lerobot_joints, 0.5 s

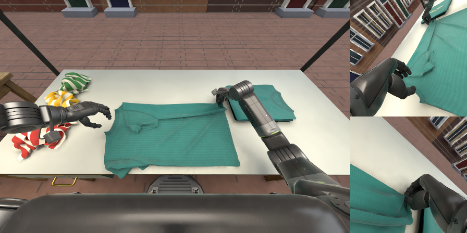R joints 34 34 -28 93 28 -73 26, 557 -265 820, 0 0 -100, 100 0 0, 0, tips 14 40 123, 20 54 125, 2 52 125, -13 55 123, -29 56 111. L joints -11 124 -25 129 56 10 35, 350 315 933, 13 -11 -98, -75 63 -17, 35, tips 15 -22 124, 21 -72 125, 4 -72 125, -13 -72 122, -28 -74 109. Torso joints 292. Base. Head 0 54. Camera 84 1 1370, 55 0 -83, 0 -100 0
{"right_j1.pos": 33.9, "right_j2.pos": 33.7, "right_j3.pos": -27.7, "right_j4.pos": 93.3, "right_j5.pos": 28.0, "right_j6.pos": -73.1, "right_j7.pos": 25.8, "right_grip.pos": 0, "right_thumb_x.pos": 14.3, "right_thumb_y.pos": 40.1, "right_thumb_z.pos": 123.2, "right_index_x.pos": 20.1, "right_index_y.pos": 54.1, "right_index_z.pos": 125.4, "right_middle_x.pos": 2.2, "right_middle_y.pos": 51.9, "right_middle_z.pos": 125.1, "right_ring_x.pos": -13.4, "right_ring_y.pos": 55.0, "right_ring_z.pos": 122.8, "right_little_x.pos": -28.8, "right_little_y.pos": 55.9, "right_little_z.pos": 110.6, "left_j1.pos": -10.9, "left_j2.pos": 124.3, "left_j3.pos": -25.5, "left_j4.pos": 129.0, "left_j5.pos": 56.4, "left_j6.pos": 9.7, "left_j7.pos": 34.6, "left_grip.pos": 37, "left_thumb_x.pos": 14.8, "left_thumb_y.pos": -21.9, "left_thumb_z.pos": 124.2, "left_index_x.pos": 20.8, "left_index_y.pos": -72.0, "left_index_z.pos": 125.4, "left_middle_x.pos": 3.9, "left_middle_y.pos": -72.1, "left_middle_z.pos": 125.1, "left_ring_x.pos": -12.6, "left_ring_y.pos": -72.5, "left_ring_z.pos": 121.5, "left_little_x.pos": -27.9, "left_little_y.pos": -74.1, "left_little_z.pos": 108.9, "t1.pos": 291.8, "forward.pos": 0.0, "left.pos": 0.0, "turn_left.pos": 0.0, "pan.pos": 0.1, "tilt.pos": 54.0}

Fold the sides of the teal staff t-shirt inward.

{"right_j1.pos": 33.8, "right_j2.pos": 33.7, "right_j3.pos": -27.7, "right_j4.pos": 93.3, "right_j5.pos": 27.9, "right_j6.pos": -73.1, "right_j7.pos": 25.8, "right_grip.pos": 50, "right_thumb_x.pos": 15.3, "right_thumb_y.pos": 14.1, "right_thumb_z.pos": 124.2, "right_index_x.pos": 21.5, "right_index_y.pos": 77.7, "right_index_z.pos": 125.5, "right_middle_x.pos": 4.4, "right_middle_y.pos": 77.5, "right_middle_z.pos": 125.3, "right_ring_x.pos": -12.4, "right_ring_y.pos": 77.2, "right_ring_z.pos": 121.3, "right_little_x.pos": -27.4, "right_little_y.pos": 79.0, "right_little_z.pos": 109.3, "left_j1.pos": -10.9, "left_j2.pos": 124.3, "left_j3.pos": -25.5, "left_j4.pos": 129.0, "left_j5.pos": 56.4, "left_j6.pos": 9.7, "left_j7.pos": 34.6, "left_grip.pos": 37, "left_thumb_x.pos": 14.8, "left_thumb_y.pos": -22.0, "left_thumb_z.pos": 124.1, "left_index_x.pos": 20.5, "left_index_y.pos": -72.7, "left_index_z.pos": 125.0, "left_middle_x.pos": 3.8, "left_middle_y.pos": -72.4, "left_middle_z.pos": 124.9, "left_ring_x.pos": -12.1, "left_ring_y.pos": -71.9, "left_ring_z.pos": 121.1, "left_little_x.pos": -27.9, "left_little_y.pos": -74.2, "left_little_z.pos": 108.9, "t1.pos": 291.8, "forward.pos": -0.1, "left.pos": 0.1, "turn_left.pos": 0.0, "pan.pos": 0.0, "tilt.pos": 53.9}
